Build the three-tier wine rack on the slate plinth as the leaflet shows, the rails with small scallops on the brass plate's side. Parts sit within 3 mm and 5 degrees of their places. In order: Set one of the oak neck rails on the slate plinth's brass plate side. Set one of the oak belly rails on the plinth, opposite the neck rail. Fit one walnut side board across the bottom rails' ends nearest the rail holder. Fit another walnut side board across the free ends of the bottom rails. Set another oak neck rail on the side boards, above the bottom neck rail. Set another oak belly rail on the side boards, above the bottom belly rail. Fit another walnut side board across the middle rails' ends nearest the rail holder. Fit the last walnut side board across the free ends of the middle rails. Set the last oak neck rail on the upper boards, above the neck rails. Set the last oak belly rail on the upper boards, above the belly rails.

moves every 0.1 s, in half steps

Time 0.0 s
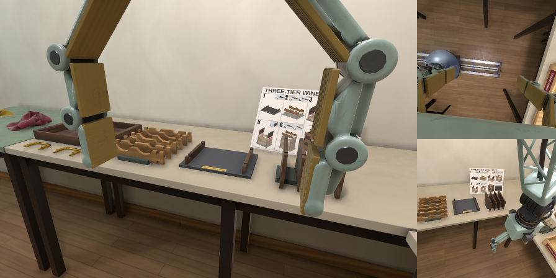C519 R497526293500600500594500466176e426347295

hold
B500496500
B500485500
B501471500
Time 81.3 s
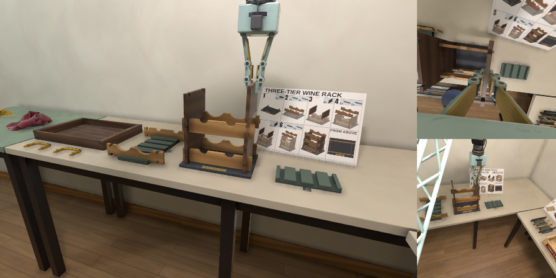C519 R539522443500600500595500467011e464380372

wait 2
R503504500
R503510500
R501516498
R500518500
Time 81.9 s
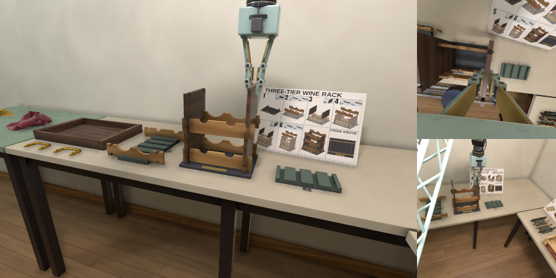C519 R539524443499600500595500467011e465381373

R500518500
R500518500
R500516500
R500516500
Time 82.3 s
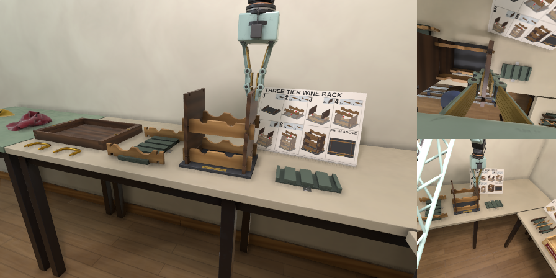C519 R539528443500600500595500467011e466383374

R500516500
R500516500
hold
hold
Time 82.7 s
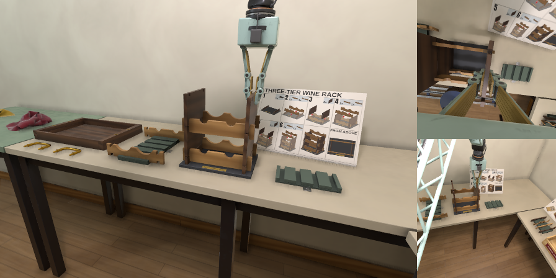C519 R539531443500600500595500468011e466384375

R500502500500500500521
hold
hold
hold
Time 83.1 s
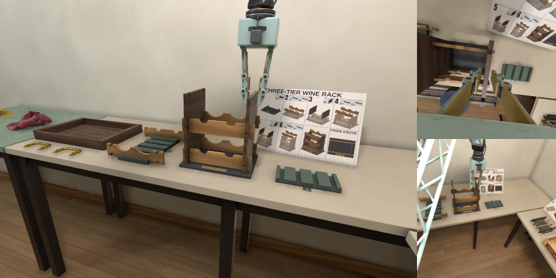C519 R539531443500600500595500468031e467384375

hold
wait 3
R500478500
R499452502
R496424502500506500500
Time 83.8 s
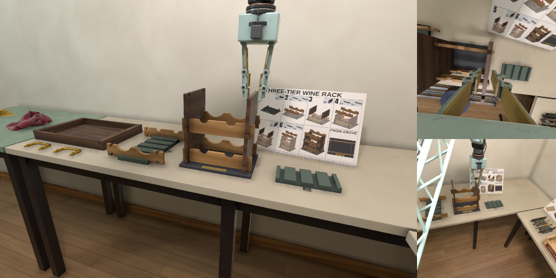C519 R539526443500600500595500468032e465382373

R489412507500514500500
R475406519500520500500
R460412532500524500500
R440434547499528502500
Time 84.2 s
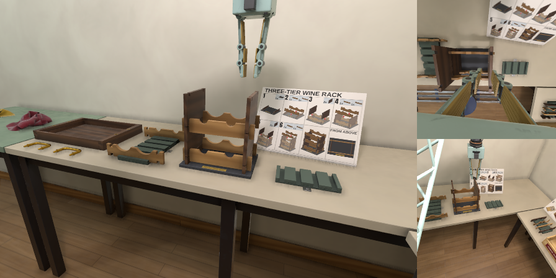C519 R534506447501600501589500454032e457373371

R424456558499530502500
R415480566499530502500
R414496567499530502500
R415512566499530502500
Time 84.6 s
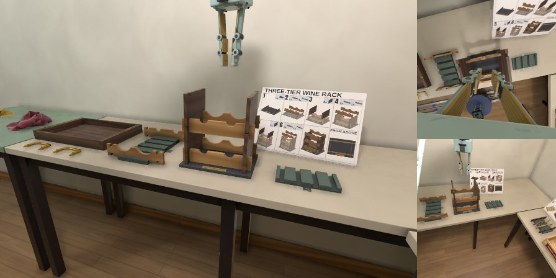C519 R516500461501600500576499435032e447370377

R415522566500532503500
R415528566502534501500
R418532563502534501500
R419538561502532501500
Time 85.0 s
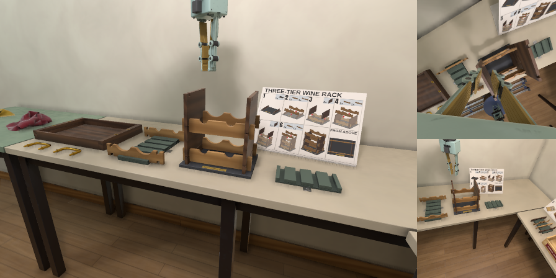C519 R497506475501600499556499417032e438372386

R422544561503534502500
R422548561503534502500
R424550558502534501500
R427556557502534501500
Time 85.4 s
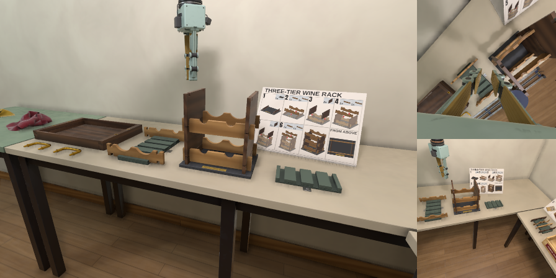C519 R480516488501600499533499406032e430378396

R428560556502534501500
R431566553504532501500
R434570552504532501500
R439574549502532501500
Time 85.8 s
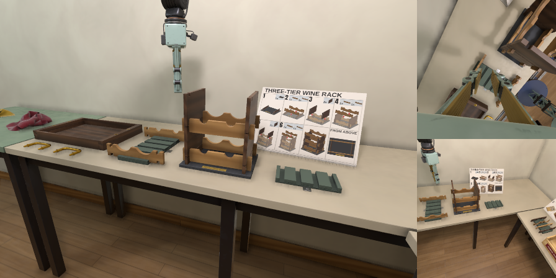C519 R465531500500600499507499400032e424388407

R443580547502530501500
R448588541504528501500
R454590535504528501500
R463592527503526500500
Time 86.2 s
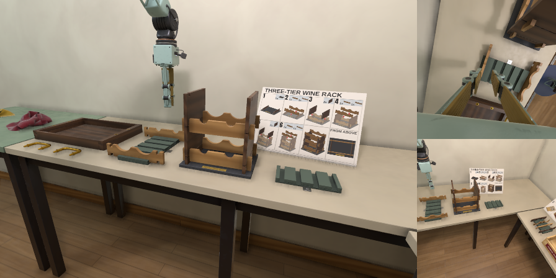C519 R453549510500600499484499401032e419401418

R474592520503522500500
R485580513504518501500
R495566506504514501500
R499550502504510501500
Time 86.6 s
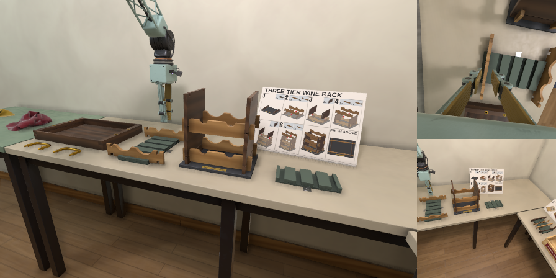C519 R449567513500600499470499405032e419412424

R498536499503506500500
R500516500
R500504500
hold
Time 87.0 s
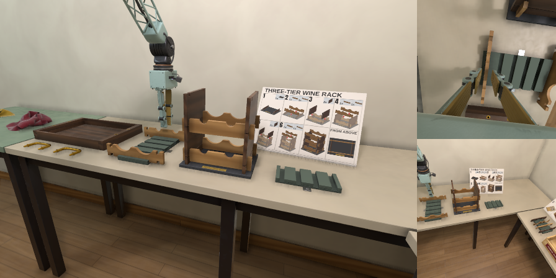C519 R449572513500600500467500406032e419414425

hold
R500520500
R500540500
R500554500
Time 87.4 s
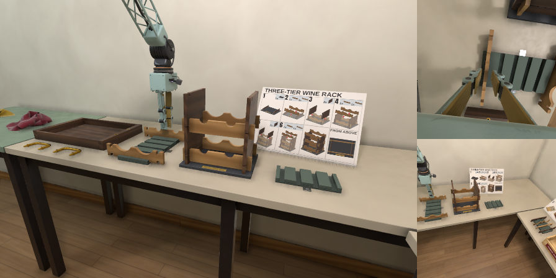C519 R449577513500600500467500406032e419417427

R500548500
R500534500
R500520500
R500506500
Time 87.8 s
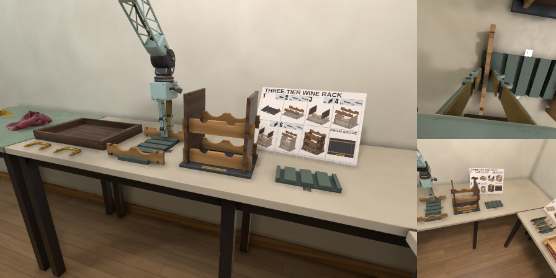C519 R449585513500600500467500406032e420423429

hold
hold
R500498500500500500468
hold
